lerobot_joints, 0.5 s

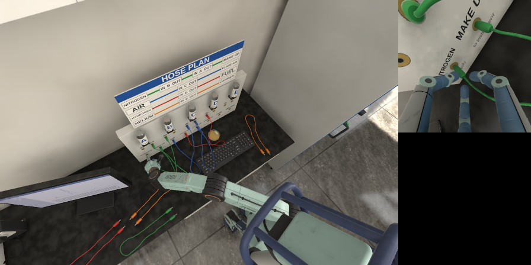R joints -41 63 57 105 -36 97, 660 439 73, 76 -1 -65, -65 0 -76, 24, tips 0 -20 146, 17 10 146, -18 10 146. Torso joints 268. Base. Camera 166 381 1216, 39 -25 -89, -53 -85 1
{"j1.pos": -41.3, "j2.pos": 63.2, "j3.pos": 56.5, "j4.pos": 105.4, "j5.pos": -36.1, "j6.pos": 96.9, "grip.pos": 17, "thumb_x.pos": 0.0, "thumb_y.pos": -20.3, "thumb_z.pos": 146.3, "index_x.pos": 17.0, "index_y.pos": 9.9, "index_z.pos": 146.1, "middle_x.pos": -17.5, "middle_y.pos": 10.2, "middle_z.pos": 146.4, "t1.pos": 268.0, "forward.pos": 0.0, "left.pos": 0.0, "turn_left.pos": 0.0}

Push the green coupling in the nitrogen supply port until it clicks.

{"j1.pos": -41.3, "j2.pos": 63.1, "j3.pos": 56.6, "j4.pos": 105.2, "j5.pos": -36.1, "j6.pos": 97.0, "grip.pos": 7, "thumb_x.pos": 0.0, "thumb_y.pos": -12.4, "thumb_z.pos": 146.3, "index_x.pos": 12.3, "index_y.pos": 6.9, "index_z.pos": 146.2, "middle_x.pos": -10.2, "middle_y.pos": 6.4, "middle_z.pos": 146.4, "t1.pos": 268.0, "forward.pos": 0.2, "left.pos": 0.0, "turn_left.pos": 0.0}
